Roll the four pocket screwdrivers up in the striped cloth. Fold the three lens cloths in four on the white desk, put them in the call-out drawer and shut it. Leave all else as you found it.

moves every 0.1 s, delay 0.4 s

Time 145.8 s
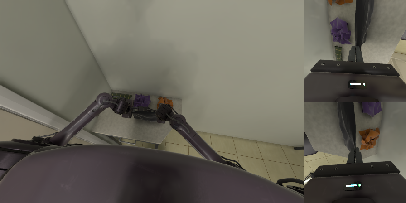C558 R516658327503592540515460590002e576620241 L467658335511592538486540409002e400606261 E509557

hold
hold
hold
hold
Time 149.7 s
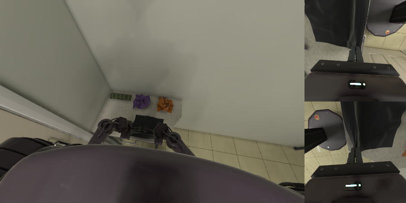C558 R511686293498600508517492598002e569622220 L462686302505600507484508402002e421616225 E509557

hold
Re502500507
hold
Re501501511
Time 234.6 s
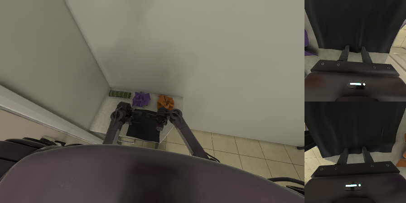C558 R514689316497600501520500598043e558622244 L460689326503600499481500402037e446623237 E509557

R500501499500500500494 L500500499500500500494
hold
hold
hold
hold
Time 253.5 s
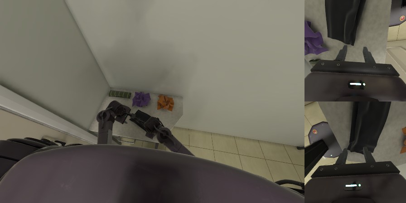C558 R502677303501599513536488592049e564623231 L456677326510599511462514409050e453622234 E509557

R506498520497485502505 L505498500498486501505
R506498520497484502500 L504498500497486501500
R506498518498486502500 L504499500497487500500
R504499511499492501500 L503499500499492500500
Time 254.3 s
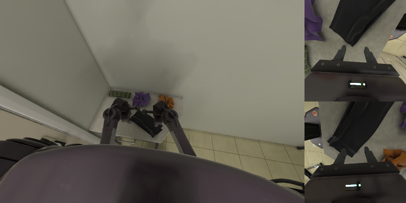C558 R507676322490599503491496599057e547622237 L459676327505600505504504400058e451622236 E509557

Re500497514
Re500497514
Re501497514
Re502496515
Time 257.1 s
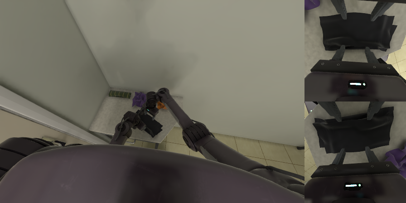C558 R495681332492599489423500563063e546605276 L481681315515597518577500436064e441619221 E509557

hold
hold
R498504496499500501500 L501504500
R496509493498500502500 L501509501
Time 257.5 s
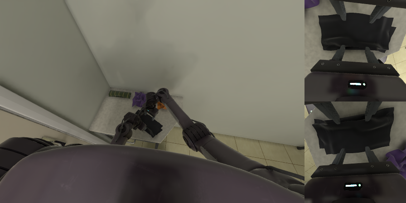C558 R495681332492599489423500563063e546605276 L481681315515597518577500437064e441618220 E509557

R495511492498500503500 L502511501
R496510493498500502500 L502510500
R498508495e500495506 L501507500
R499504497499500501500e501494507 L500504499
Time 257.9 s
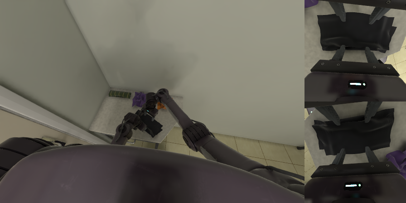C558 R494683331491599488423500563063e546605276 L481683315515597518577500436064e441619220 E509557

R501503499e501496504 L500502499
R501503499 L501502499
R501503499 L501503499
R501502499 L500503499
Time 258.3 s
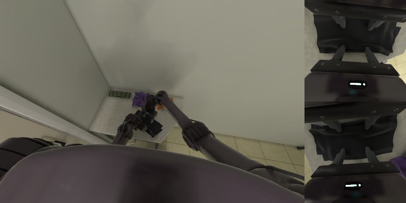C558 R492687329488598486423500563063e545605276 L482687316515597518577500436064e442619222 E509557

R501501499
hold
hold
R501501499501500500493 L501500499500500500493
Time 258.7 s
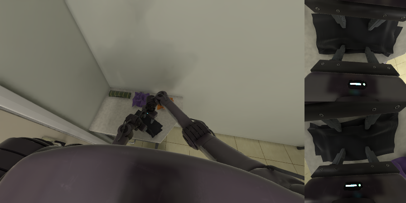C558 R493689329488598485423500563063e545604277 L482688316515597519577500436064e442619222 E509557

hold
R501501498500500500500
R501501498500500500504
hold
hold
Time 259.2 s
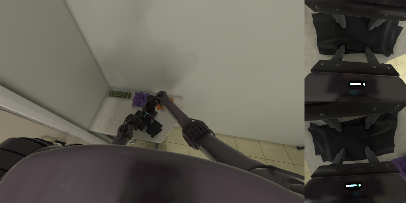C558 R493689329488598485423500563063e545604277 L482688316515597519577500436064e441619222 E509557

hold
hold
hold
hold
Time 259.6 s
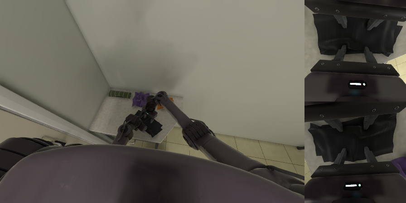C558 R493689329488598486423500563057e545604277 L482688316515597519577500436057e441619222 E509557

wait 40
R501501499500500500491 L500500499500500500492
hold
hold
hold
hold
hold
hold
hold
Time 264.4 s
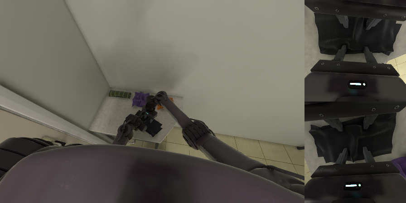C558 R493689329488598485423500563049e545604277 L482688316515597519577500436057e441619222 E509557

R501501498500500500494 L501500499500500500493
hold
R501501498500500500494
hold
hold
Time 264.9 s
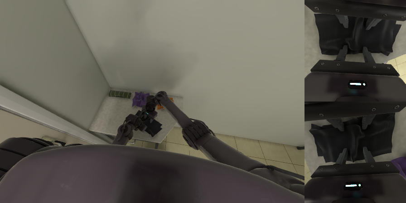C558 R493689329488598485423500563049e545604277 L482688316515597519577500436043e441619222 E509557

hold
R501501499500500500492 L500500499500500500493
hold
hold
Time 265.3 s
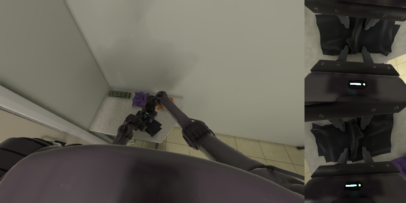C558 R493689329488598485423500563043e545604277 L482688316515597519577500436042e441619222 E509557

hold
hold
hold
R501501498500500500493 L501500499500500500493
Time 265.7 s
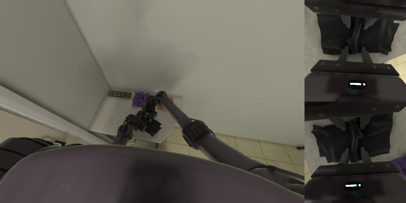C558 R492689329488598485422500563035e545604277 L482688316515597519577500436035e441619222 E509557

hold
hold
hold
hold
hold
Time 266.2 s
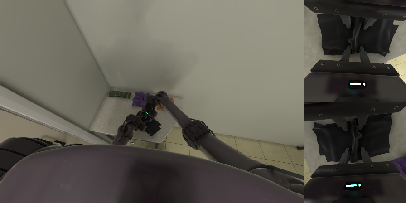C558 R492689329488598485422500563035e545604277 L482688316515597519577500436028e441619222 E509557

R501501498500500500492 L500500499500500500492
hold
hold
hold
hold
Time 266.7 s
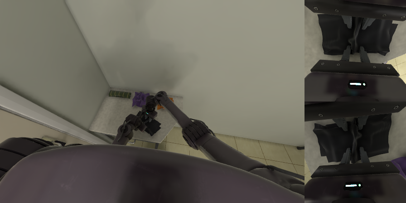C558 R492689329488598485422500563022e545604277 L482688316515597519577500436028e441619222 E509557

hold
hold
hold
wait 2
R501501498500500500493 L501500500500500500493
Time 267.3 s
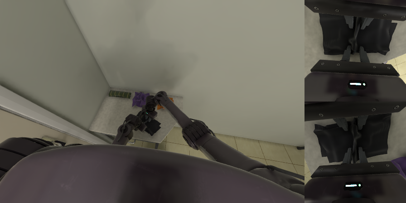C558 R492689329488598486422500563020e545604277 L482688316515597519577500436020e442619222 E509557

hold
hold
R501501499500500500504 L500500499
hold
hold
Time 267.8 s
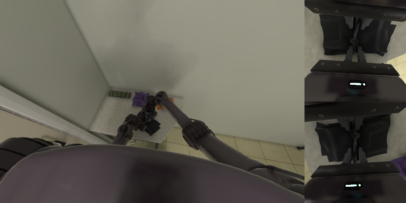C558 R492689329488598486422500563020e545604277 L482688316515597518577500436014e442619222 E509557

R501501498500500501494 L500501499500500500495
hold
L500500499500500500495
hold
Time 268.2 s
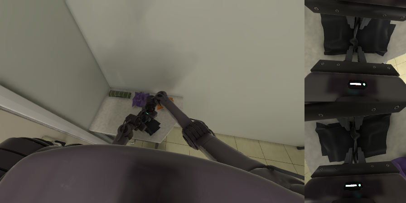C558 R492689329488598486422500563014e545604277 L482688316516597519577500436014e442619222 E509557

L501501499500500501497
hold
hold
L500501499500500500505
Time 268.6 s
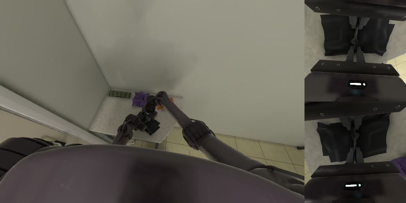C558 R492689329488598486422499563007e546604277 L482688316516597519577500436008e442619222 E509557

R501501499500500500495 L500501499500500500495
hold
hold
L500500500
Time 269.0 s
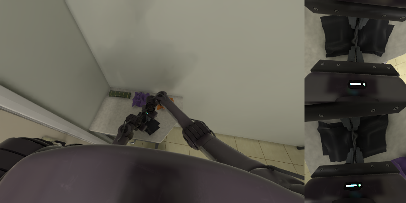C558 R492689329488598486422499563007e546604277 L482688316515597519577500436003e441619222 E509557

hold
hold
L500500499
hold
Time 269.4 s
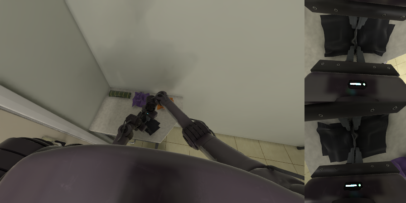C558 R492689329488598486422499563002e546604277 L482688316515597518577500436006e441619222 E509557

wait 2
Re500496505
R501501498e502491511
Re502488514
Re501486514
Re500486513
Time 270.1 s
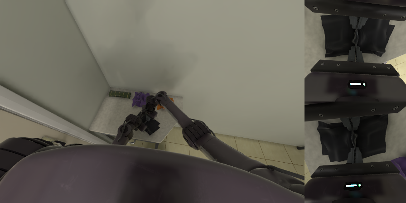C558 R492689329488598486422499563002e545604277 L482688316515597518577500436003e441619222 E509557

Re500487513
Re499487512
Re498487511
Re498487510
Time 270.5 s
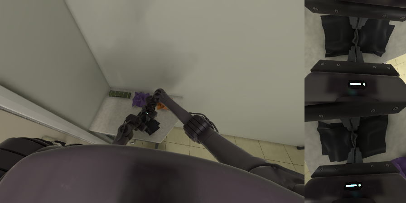C558 R492689329488598486422499563002e547600282 L482688316515597518577500436003e441619222 E509557

Re497488509
Re497488508
Re497488508
Re497488508
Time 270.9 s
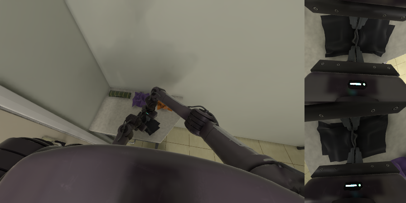C558 R492689329488598486422499563002e547594287 L482688316515597518577500436003e441619222 E509557

Re497488508
Re497487508
Re496487507
Re496487506
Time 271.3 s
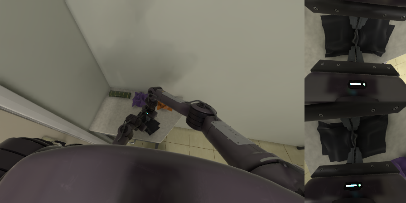C558 R492689329488598486422499563002e547589291 L482688316515597518577500436003e441619222 E509557

Re495487507
R502494498 L500494499
R502483498e508486509 L500483499
R501475498 L501475499
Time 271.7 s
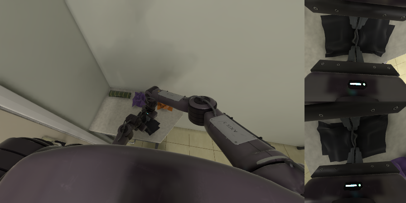C558 R492689329488598486422499563002e547583294 L482688316515597518577500436003e441619222 E509557

R501472498 L501473499
R504473496500503500500 L503474499500503500500
R510477493499509500500 L507476498500508500500
R514479491499513500500 L510478497500512500500
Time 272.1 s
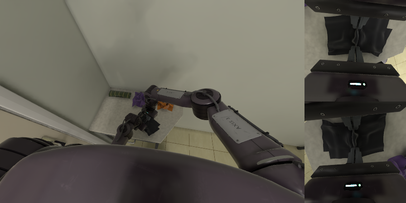C558 R493684329488598486422499563002e549577297 L482684315515597518577500436003e441619221 E509557

R515479491500513500500 L510479497500514500500
R516478491500513500500 L510479497500514500500
R515479491500514500500 L510479497500513500500
R511484493500511500500 L507484498500510500500
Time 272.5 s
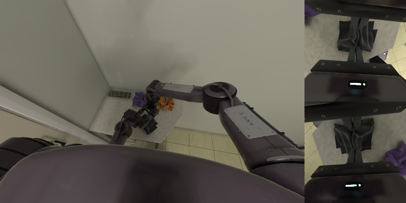C558 R495673327487598487429500570002e558571300 L483673315517597517572500430003e443619220 E509557

R505492496 L503493499501505500500
hold
L499500499
hold
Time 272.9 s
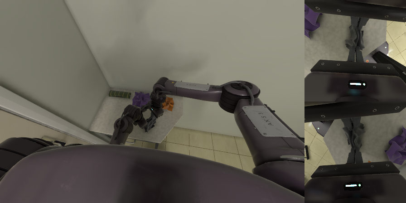C558 R501664324484598490444499583002e572569299 L487664314520597513556500417003e449619221 E509557

hold
hold
L502500499
hold
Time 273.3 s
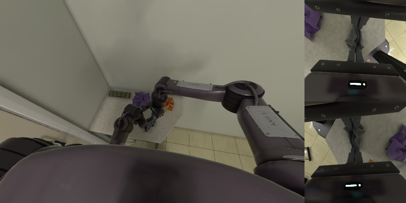C558 R502663323484598490446500584002e574568298 L488663314520597514554500416003e450619221 E509557

hold
hold
hold
L500499498
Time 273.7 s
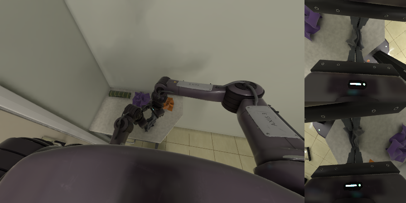C558 R502663323484598490446500584002e574568298 L488663314520597514554500416003e450619221 E509557

hold
hold
hold
hold
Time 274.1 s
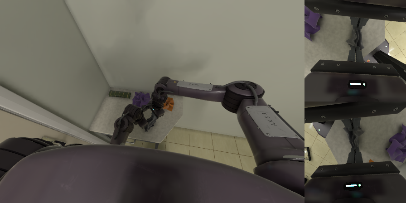C558 R502663323484598490446500584002e574568298 L488663314520597514554500416003e450619221 E509557

R505495500502505501500 L504495503502505501500
R510491502504510502500 L507491508504510502500
R513489503505512503500 L509489509505512503500
R513489503505511503500 L510489508505512503500
R512490502505511503500 L509489509505512502500
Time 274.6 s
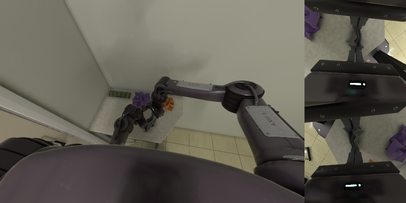C558 R502663323484598490446500584002e574568298 L488663314520597514554500416003e449619221 E509557

R511490504505511502500 L509491511505511502500
R516494513506511501500 L514495520506511501500
R520499524506512501500e514496494 L519498530506511501500
R522502529505512502500 L521500535506511501500
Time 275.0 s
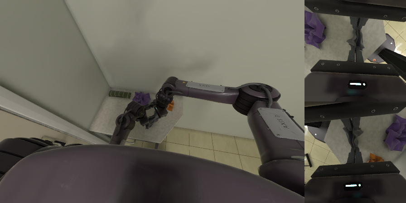C558 R507659325480598500460492591002e584568295 L491659318519597517539508408003e448620226 E509557

R523501530506511501500 L521501536506511501500
R522501528506511501500 L521501535506511501500
R520501524506511501500 L520501530506511501500
R512506509 L512506512504507500500
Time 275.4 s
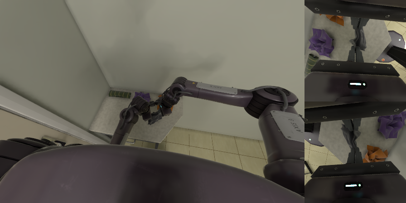C558 R514656331478597512477483596002e592567292 L498656327520596521523517404003e449622236 E509557

R504512493501502500500 L503512494
R500515485 L499515485
R499515484 L498514485
R500514484 L500514484
